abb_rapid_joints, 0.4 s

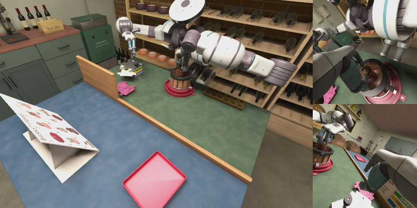R joints 118 70 -62 134 103 -39 2, 566 -78 202, 18 47 -87, 39 78 50, 24, tips 21 27 153, 23 89 155, 9 54 93. L joints -18 101 79 138 141 -77 -50, 383 215 162, -2 1 -100, 36 93 0, 19, tips 25 -31 133, 26 -85 135, 9 -55 79. Torso joints 272. Base. Camera 1069 819 660, -46 -58 -67, -79 61 1
T_ROB_R: MoveAbsJ [118.1,70.0,-62.4,134.5,102.7,-39.2,2.0], vmax, fine, tool0;
T_ROB_R: g_MoveTo 23.9;
T_ROB_R: Set_thumb [21.4,27.3,152.8];
T_ROB_R: Set_index [22.5,89.0,154.6];
T_ROB_R: Set_middle [8.8,54.2,93.1];
T_ROB_L: MoveAbsJ [-18.2,101.2,79.4,138.0,141.5,-77.4,-50.4], vmax, fine, tool0;
T_ROB_L: g_MoveTo 19.0;
T_ROB_L: Set_thumb [24.7,-30.5,132.9];
T_ROB_L: Set_index [25.7,-84.7,134.9];
T_ROB_L: Set_middle [8.6,-55.1,78.6];
Set_torso [271.7];
Set_base [0.0,0.0,0.0];

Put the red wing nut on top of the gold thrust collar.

T_ROB_R: MoveAbsJ [125.4,75.7,-64.6,139.2,82.9,-58.5,34.8], vmax, fine, tool0;
T_ROB_R: g_MoveTo 23.7;
T_ROB_R: Set_thumb [21.5,27.0,152.9];
T_ROB_R: Set_index [22.5,88.4,154.5];
T_ROB_R: Set_middle [8.5,54.4,92.8];
T_ROB_L: MoveAbsJ [-17.9,95.9,78.6,131.5,144.1,-72.6,-49.8], vmax, fine, tool0;
T_ROB_L: g_MoveTo 23.1;
T_ROB_L: Set_thumb [24.7,-27.5,132.9];
T_ROB_L: Set_index [24.7,-88.6,135.0];
T_ROB_L: Set_middle [8.6,-53.8,90.5];
Set_torso [272.9];
Set_base [-0.1,0.1,0.0];
